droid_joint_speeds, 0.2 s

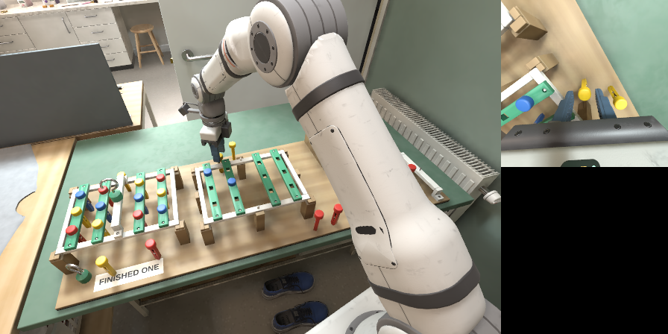R joints -3 45 83 0 52 -45, 686 28 97, 0 0 -100, 74 -67 0, 36. Torso joints 543. Base. Camera 104 221 632, 63 -33 -70, -49 -87 -3

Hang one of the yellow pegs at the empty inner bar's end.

[0.00, 0.03, 0.01, 0.00, -0.03, -0.10, 0.85, 0.000, 0.000, 0.000, 0.00]
